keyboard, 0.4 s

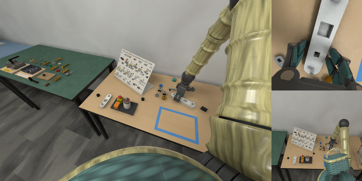R 376 675 589, -1 100 0, -65 0 -76, 68. Base. Head -16 45. Camera 698, 0 71 71, 100 0 0

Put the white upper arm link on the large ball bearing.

> f2 x31
